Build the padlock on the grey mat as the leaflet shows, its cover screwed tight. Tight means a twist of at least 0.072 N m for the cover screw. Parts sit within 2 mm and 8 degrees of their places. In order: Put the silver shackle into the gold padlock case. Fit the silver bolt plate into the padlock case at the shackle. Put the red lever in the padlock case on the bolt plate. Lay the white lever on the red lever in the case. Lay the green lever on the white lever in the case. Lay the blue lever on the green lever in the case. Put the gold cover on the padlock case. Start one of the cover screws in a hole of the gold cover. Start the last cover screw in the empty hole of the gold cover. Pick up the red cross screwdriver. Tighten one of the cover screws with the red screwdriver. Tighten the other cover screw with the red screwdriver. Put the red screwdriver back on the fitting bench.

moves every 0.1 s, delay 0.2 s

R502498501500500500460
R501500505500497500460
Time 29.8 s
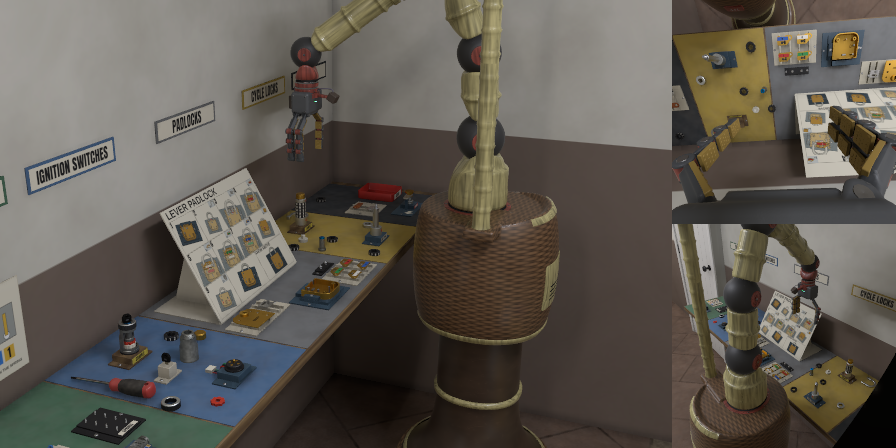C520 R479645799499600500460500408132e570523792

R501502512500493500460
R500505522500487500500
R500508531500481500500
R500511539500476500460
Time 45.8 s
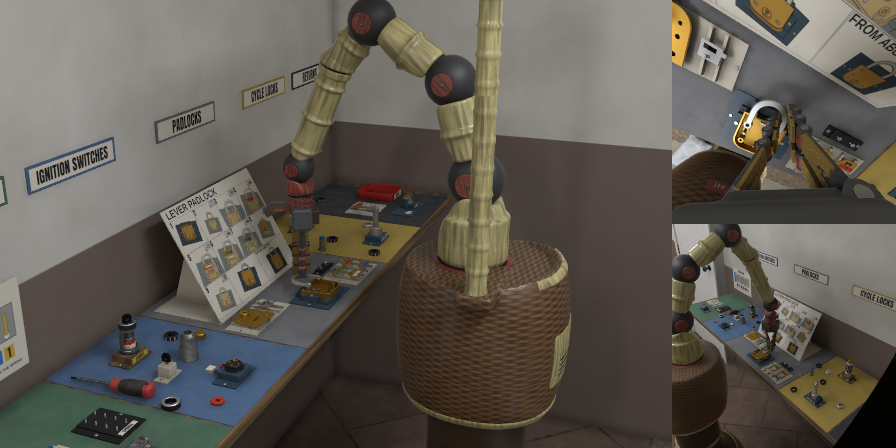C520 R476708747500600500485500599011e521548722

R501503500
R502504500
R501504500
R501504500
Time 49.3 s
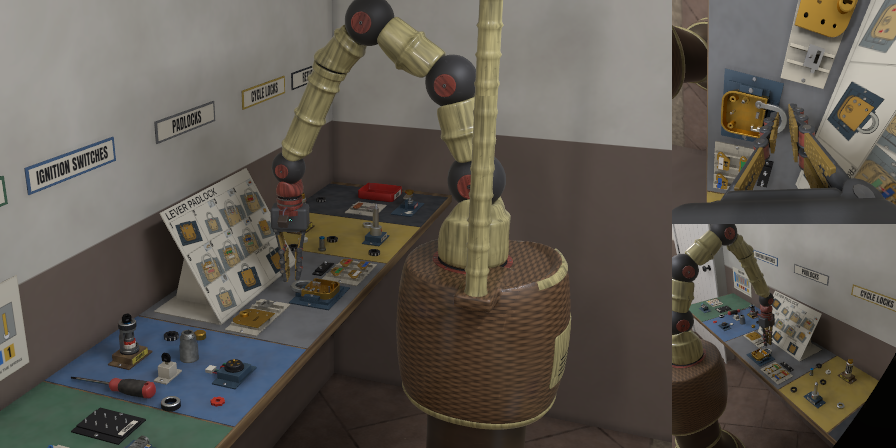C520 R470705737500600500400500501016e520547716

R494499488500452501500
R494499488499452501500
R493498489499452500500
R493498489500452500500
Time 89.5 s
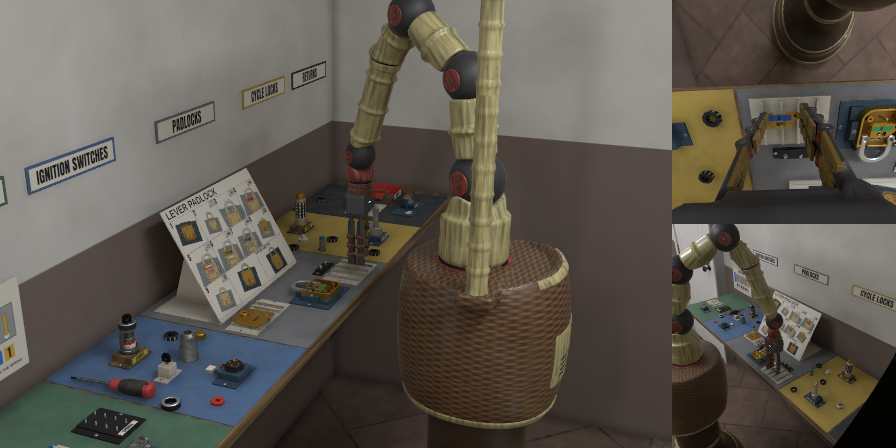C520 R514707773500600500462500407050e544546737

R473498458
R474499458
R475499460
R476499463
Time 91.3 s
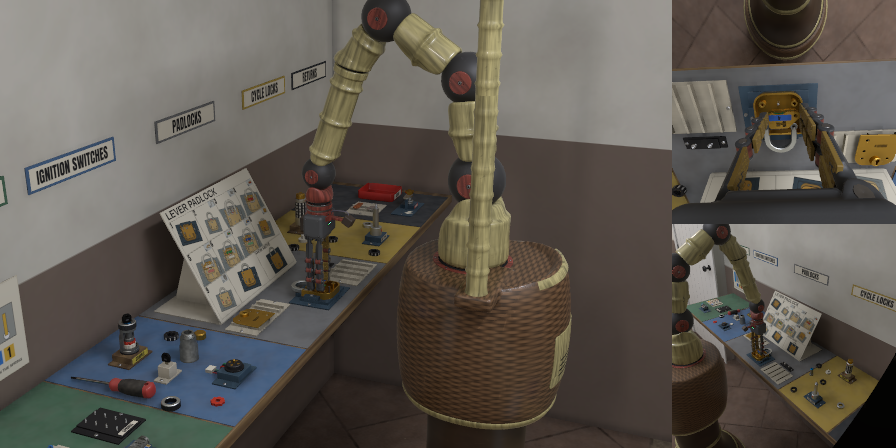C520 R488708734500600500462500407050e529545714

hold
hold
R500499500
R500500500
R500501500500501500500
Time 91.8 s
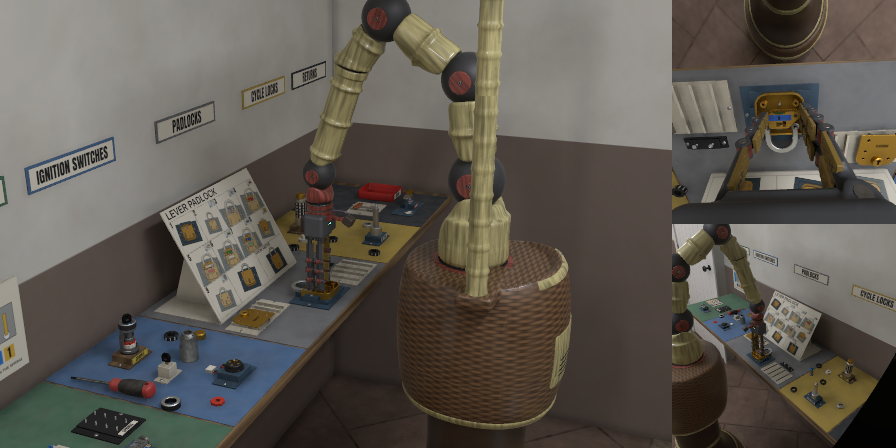C520 R489708735500600500462500407050e529545715

R501501500
R501501500
R502501500
R501501500
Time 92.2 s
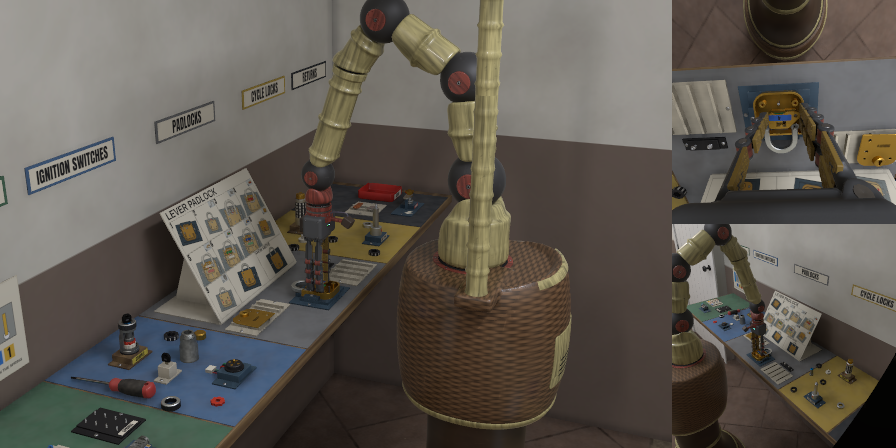C520 R488709735500600500461500408050e528546715

R501498500
hold
hold
hold
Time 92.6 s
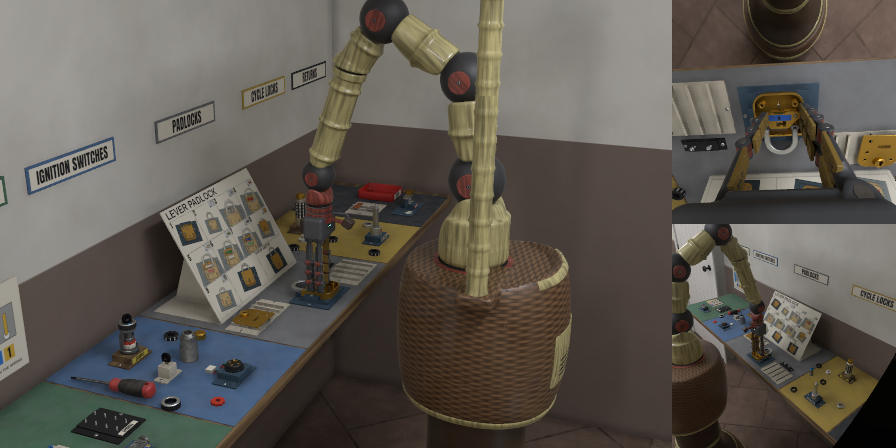C520 R488710734500600500461500408050e528546715

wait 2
R501499501
R501500501499500500510
R501500501499500500504
hold
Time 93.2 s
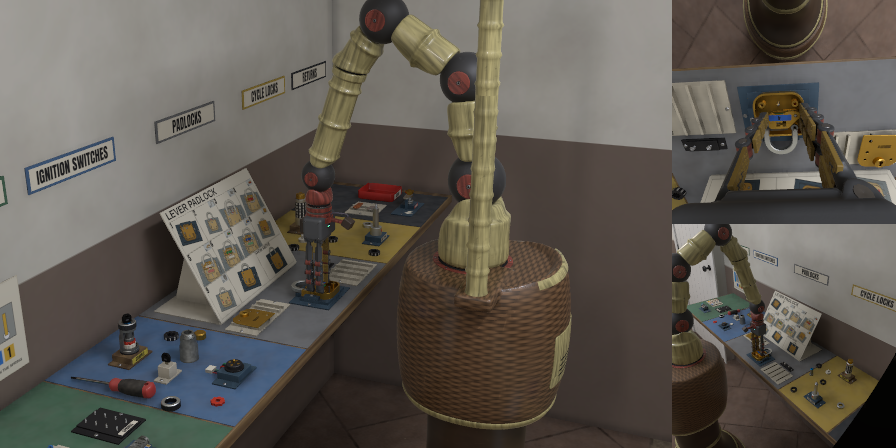C520 R488710735500600500461500408050e527546715

hold
hold
hold
R502499500
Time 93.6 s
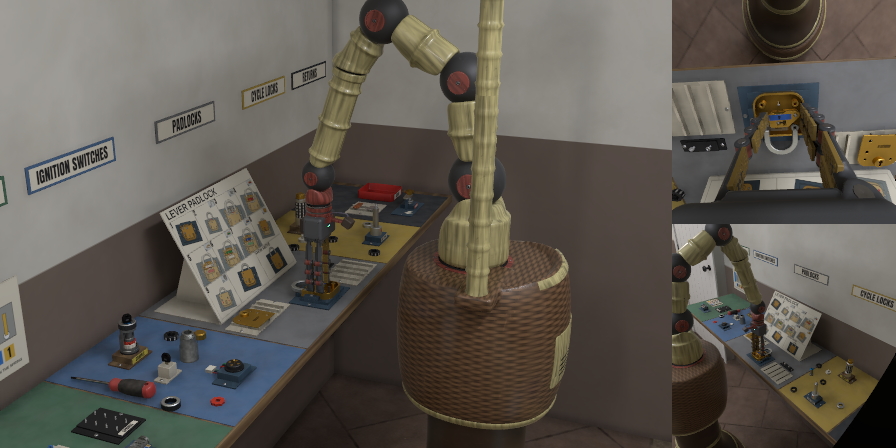C520 R488710735500600499461499408054e527546716

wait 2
R500493499501497500500
R498487497501492500539
R493487493500482500500
R488492489499471500500
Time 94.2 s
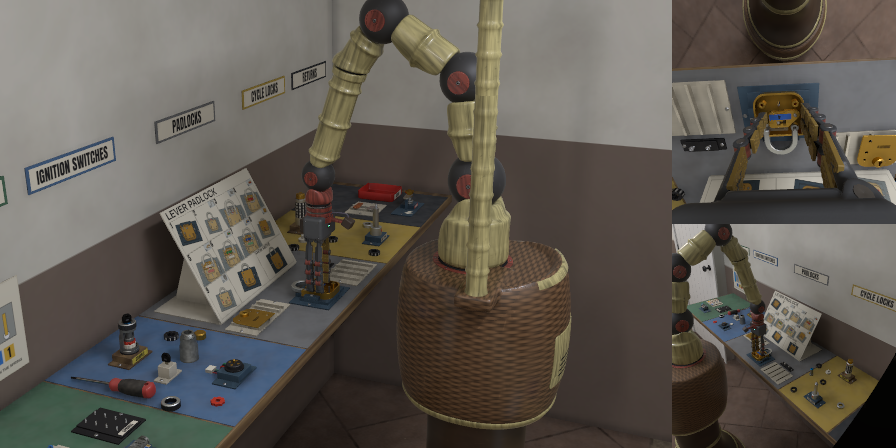C520 R488709734500600500463500407055e528545715

R483496486499462500500
R482498483500458500500
R482499482500456500500
R481498483499456501500
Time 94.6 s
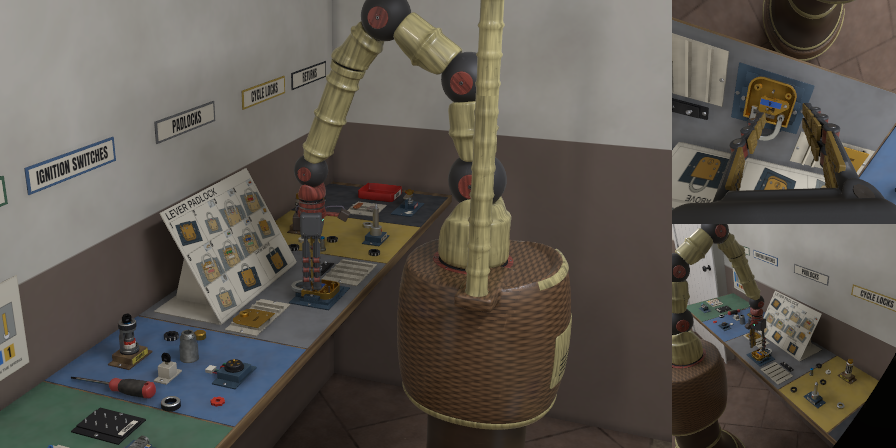C520 R483706730500600500503500400064e527544711

R481498483499456501500
R482498483499456501500
R482499483499456500500
R481499483499456500500
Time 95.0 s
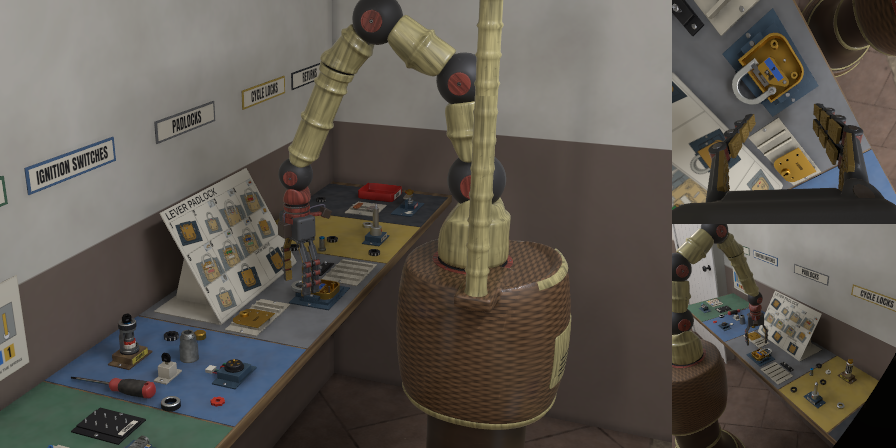C520 R474706722500600500564500423094e523545707

R481498483499456501500
R482498483499456501500
R482498483499456501500
R481499483500456501500
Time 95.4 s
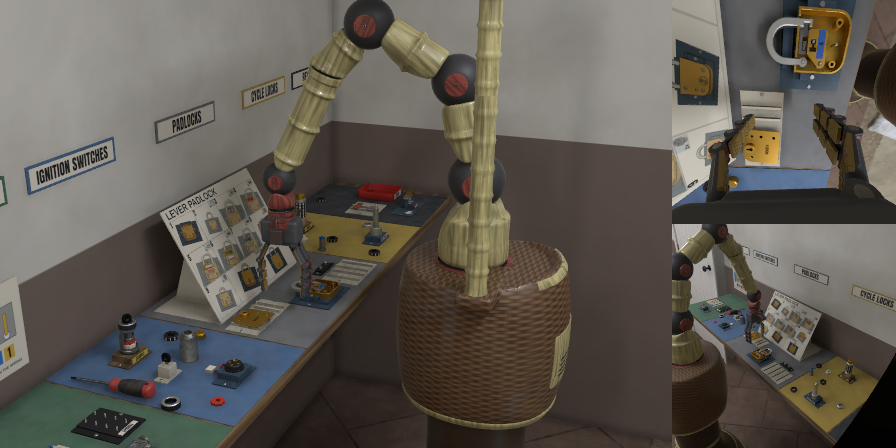C520 R466706714501600500598500480094e519547703

R481499483500456500500
R482498483499457500500
R484499484499460500500
R486500486499464501500
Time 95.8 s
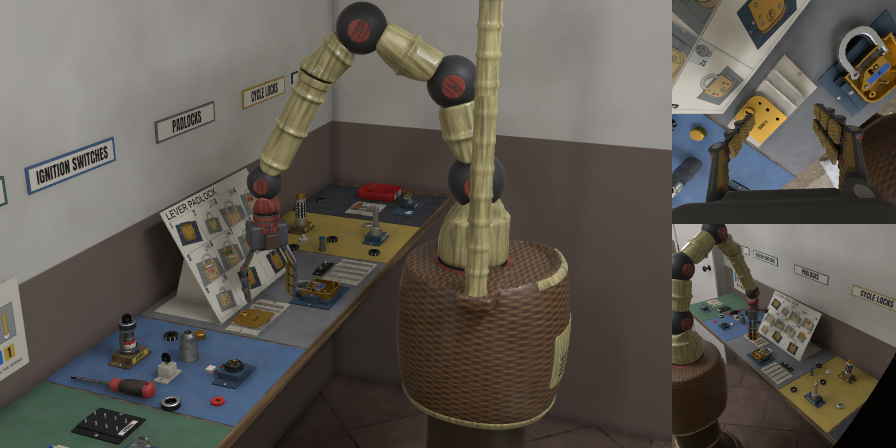C520 R457706706500600501589499545094e514550698

R489503489499471501500
R491506492499478501500
R495508495500486500500
R498507498500494500500
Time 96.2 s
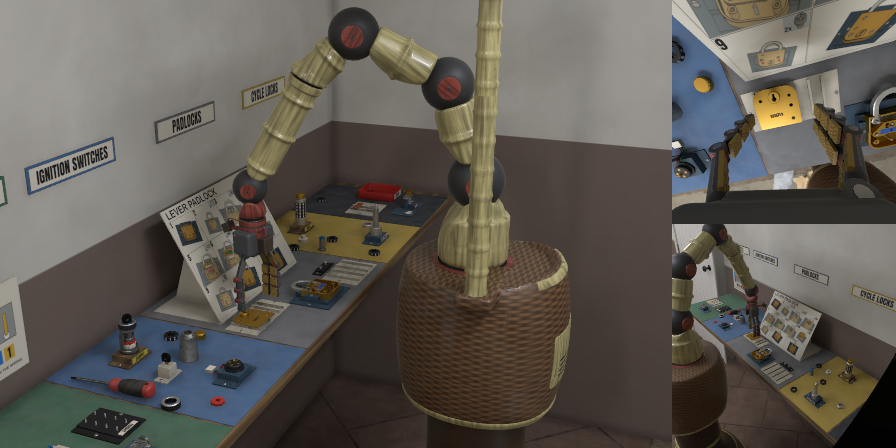C520 R450707700500600500553500585094e511552695

R500503500
R502500501
hold
hold
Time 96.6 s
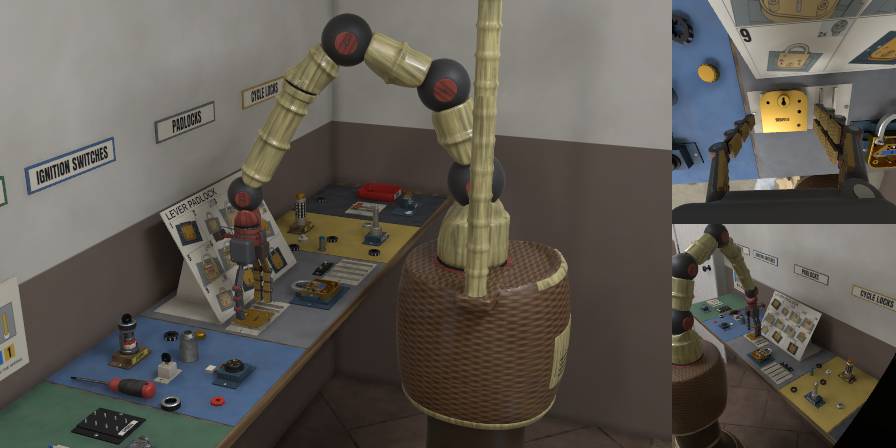C520 R448710698500600500541499591094e508555694

R502505500
R503510499
R503512499
R501509500
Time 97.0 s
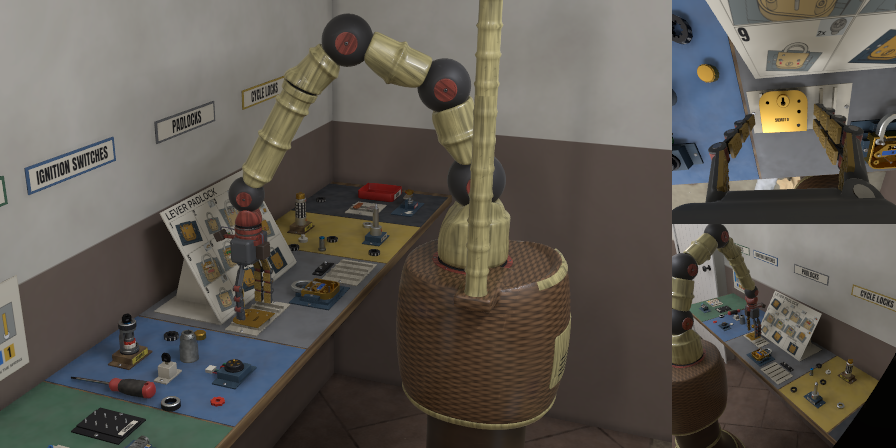C520 R448711698500600500541500591094e507555694

R502504501
hold
hold
R501499500500499501483
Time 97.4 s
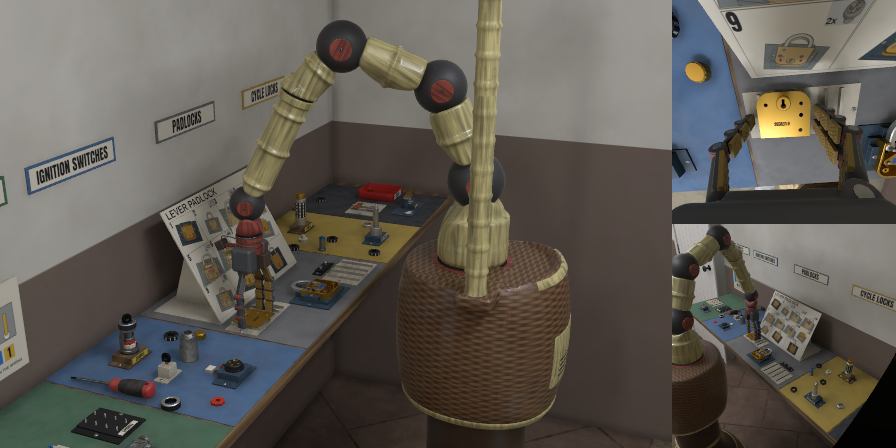C520 R449716698500600500541500591094e505558694

R501499500
R501498500500500500500
hold
hold
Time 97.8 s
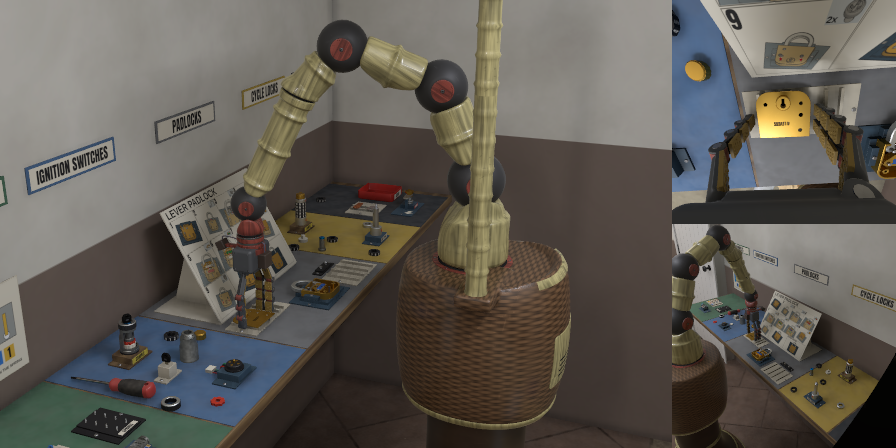C520 R449716698500600500541500591093e505558694

hold
hold
R501499501500500500491
hold
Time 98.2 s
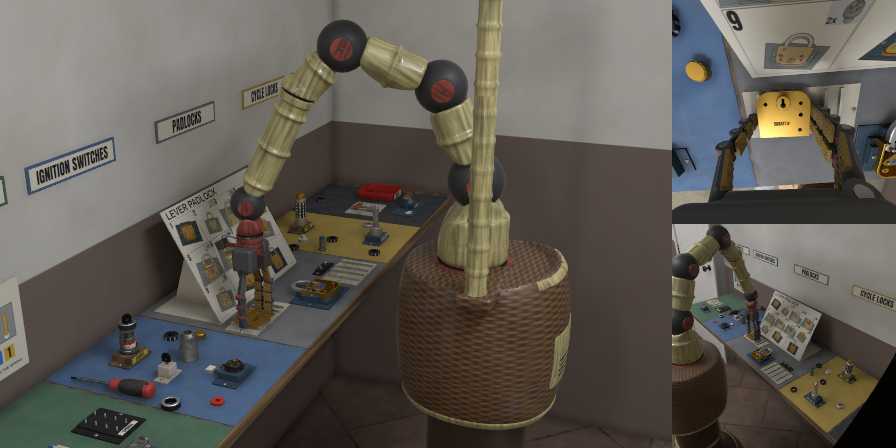C520 R449715698500600500541500591083e505558694

hold
hold
hold
hold
hold
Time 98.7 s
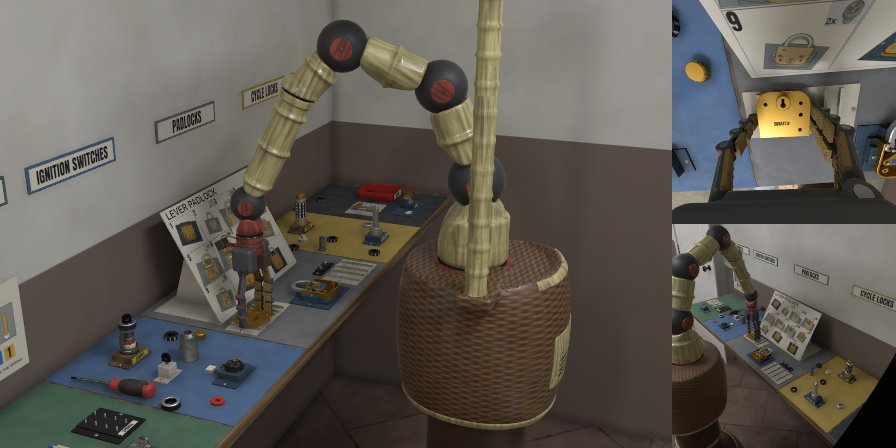C520 R449715698500600500541500591083e505558694

R502491500499501500500
R503484502499503500500
R507477507500514500500
R513476511500525500500
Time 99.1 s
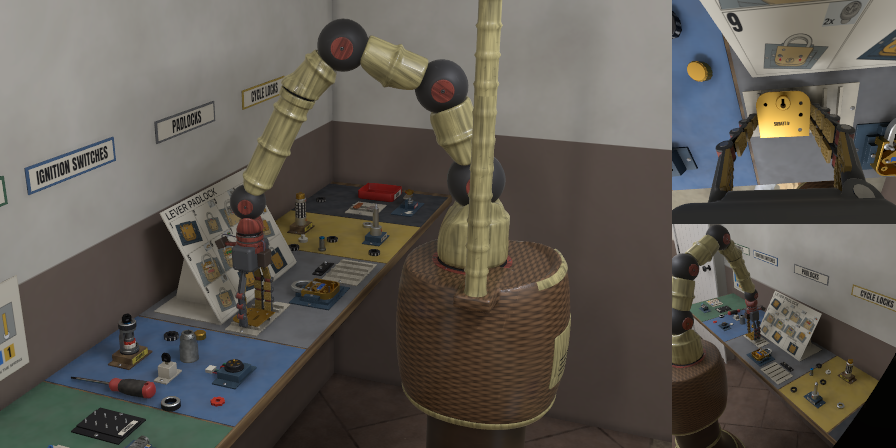C520 R449714698500600500542500591083e506557694

R517482515500535500500
R520492518501542500500
R520498520501544500500
R520498519500544500500
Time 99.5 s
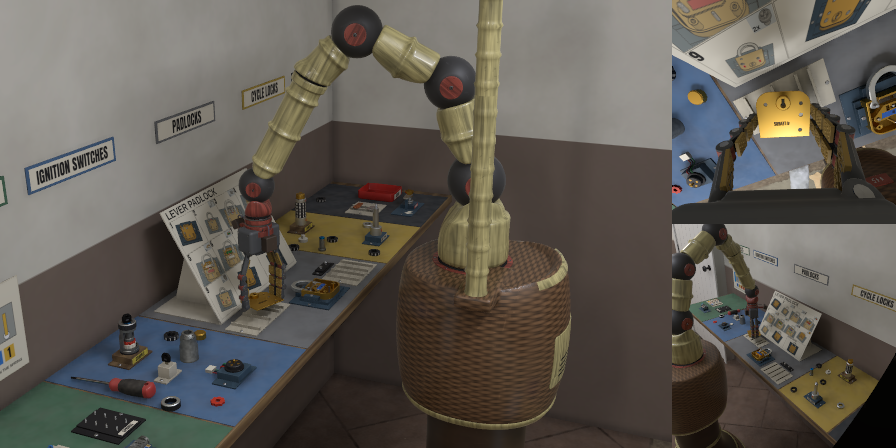C520 R455706703500600499576501565083e513551697

R521498519500545499500
R521498519501545499500
R521498520501545500500
R521498520501545500500
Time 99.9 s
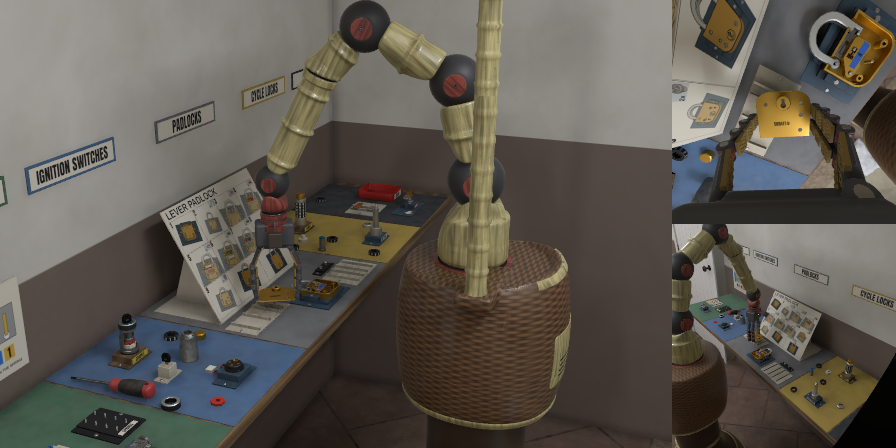C520 R463706712500600499600500503083e517549701

R522498519500544499500
R521498519500544499500
R521498519501545500500
R521498519501545500500
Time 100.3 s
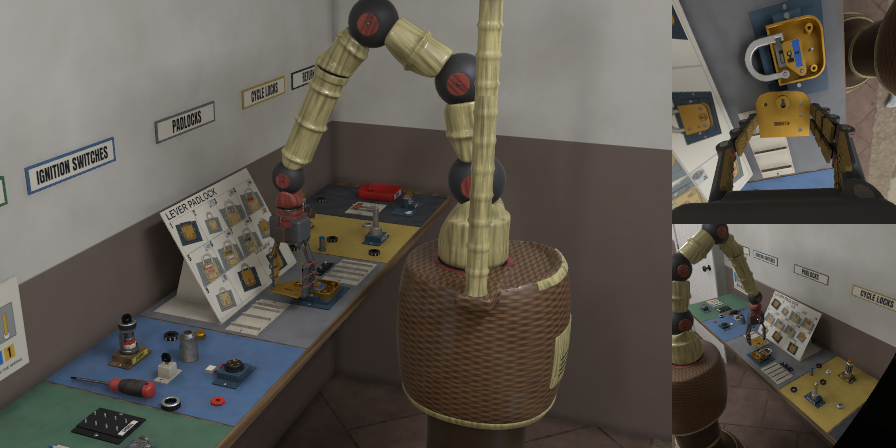C520 R472706720500600499580500440083e521547706

R521498519501544499500
R520498519500544499500
R518498518500541500500
R518499516501536500500
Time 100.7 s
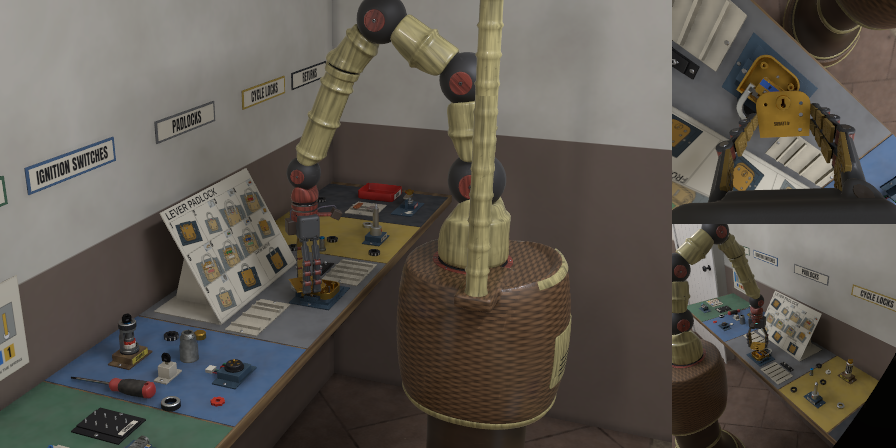C520 R480706729500600500524500403083e526545710

R515500512501530499500
R511501510500523499500
R507504507500515500500
R505505504501509500500
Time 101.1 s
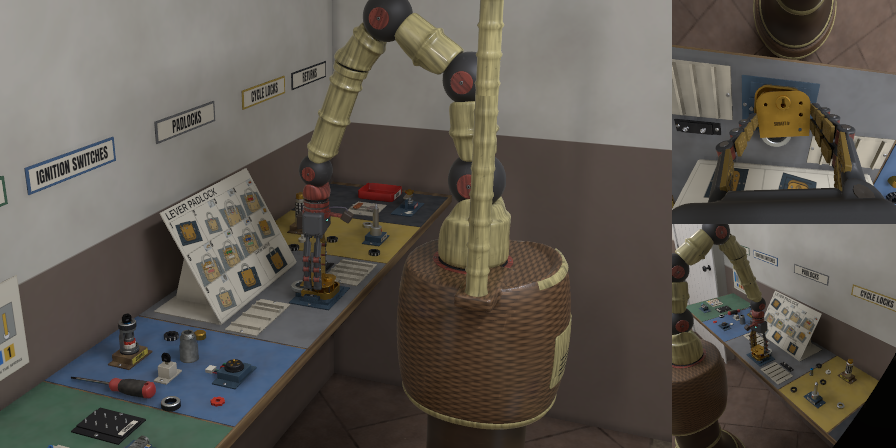C520 R487707735500600500473500404083e529545714

R503502502501504500500
R502499500
hold
hold
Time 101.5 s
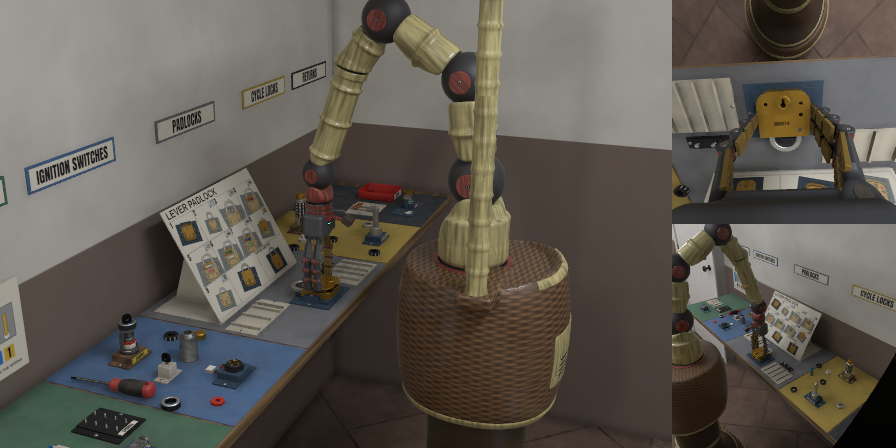C520 R488709737500600500462500408083e529546716

R501499500
R500501501
R500502501499500500500
R501502501
R501502500
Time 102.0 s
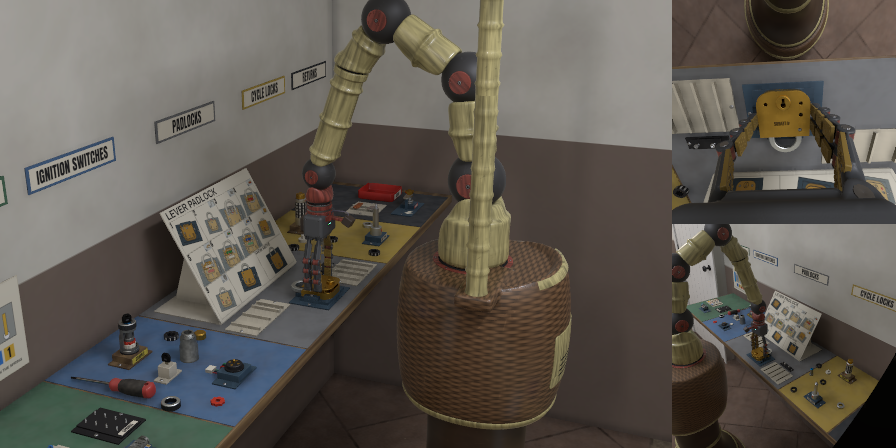C520 R488709737500600500462500408083e528546716

R501501500
R501501500
R501501500
R501498500
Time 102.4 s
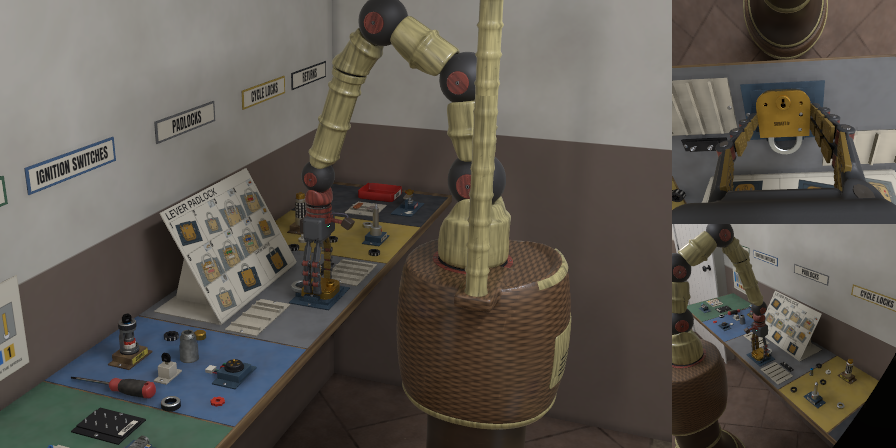C520 R488711737500600499462499408083e527547717

hold
hold
hold
hold
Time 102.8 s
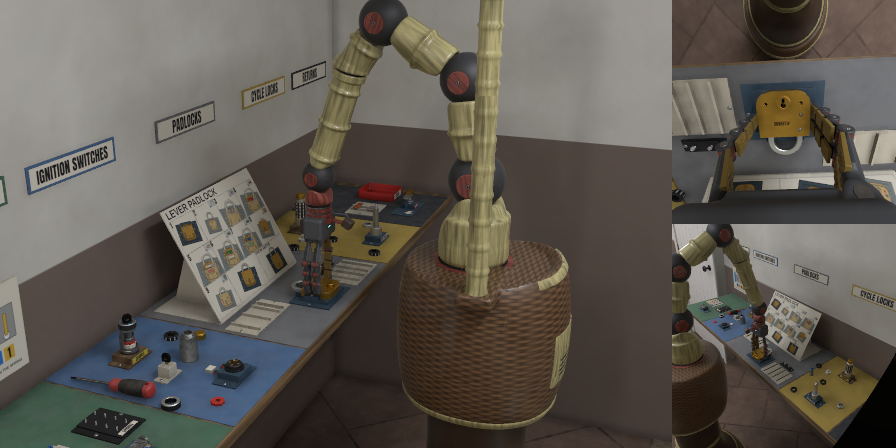C520 R488711737500600499462500408083e527547717

hold
hold
hold
R501499500500500500510
R501499500500500500509
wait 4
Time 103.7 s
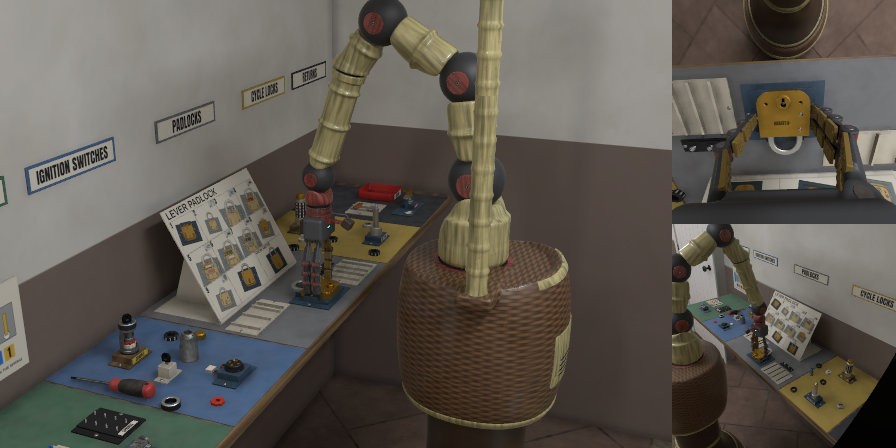C520 R488711737500600500462500408091e527547717

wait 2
R501492501
R501485504500500500460
R501483515500500500460
R500486528500500500460
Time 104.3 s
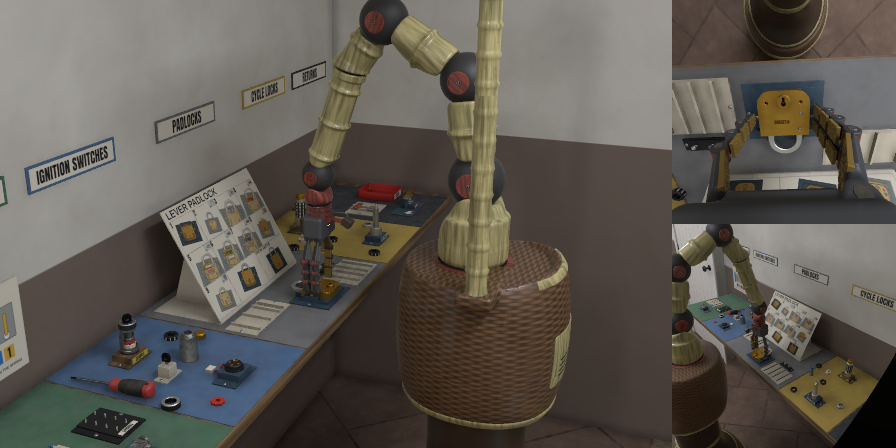C520 R488709737500600500462500408092e528547717

R498492540
R498497547500501500460
R498499549501501500460
R499499548501500500460
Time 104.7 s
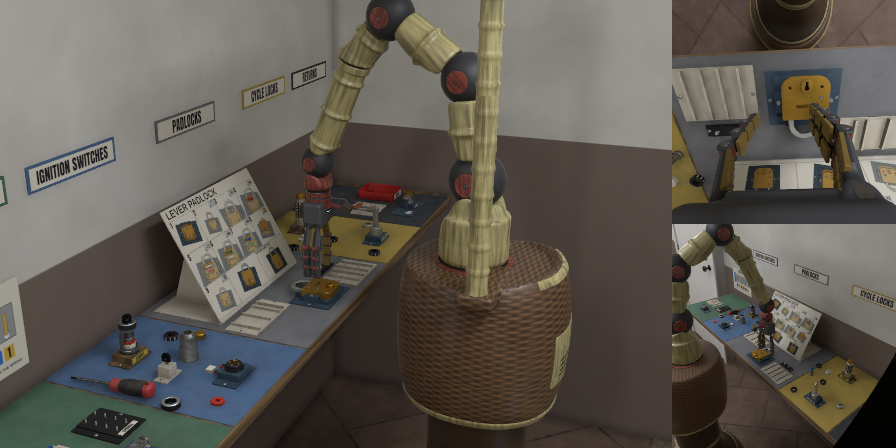C520 R488705750500600499462499408077e531545721

R500501543501500500460
R500503538501500500461
R499508529
R499511519
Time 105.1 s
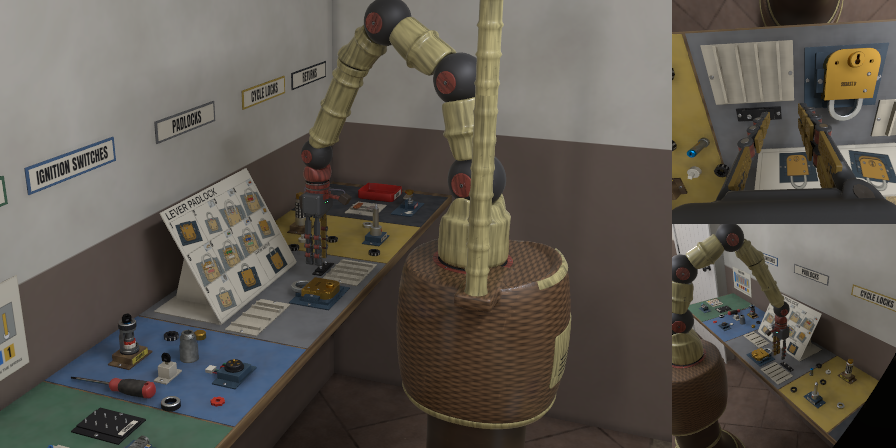C520 R487706771500600499461499408042e530549732

R500511509
R501508502
R501504499
hold
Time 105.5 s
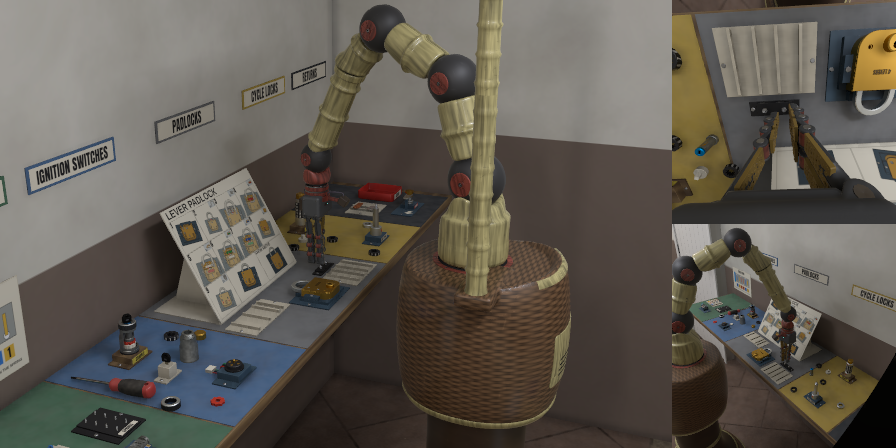C520 R486711778500600499461499408016e528554738

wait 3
R500498499
R500498498
hold
hold
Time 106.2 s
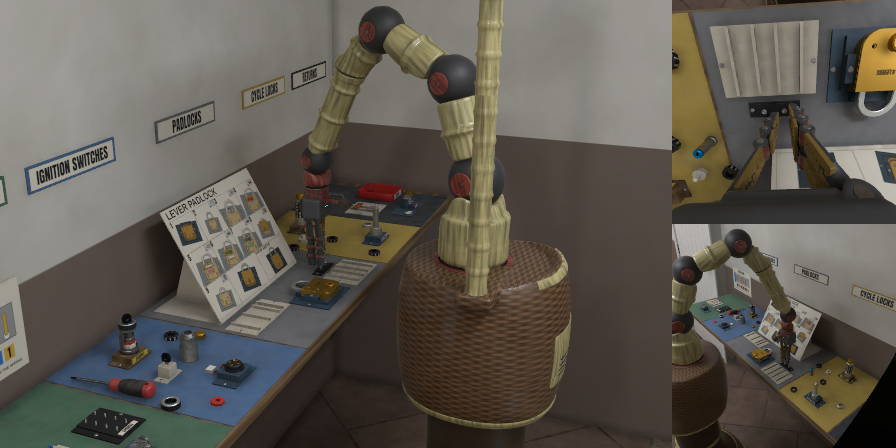C520 R486711778500600500461500408016e528555739

hold
R501502500
R501506499
R501507499
R501504499
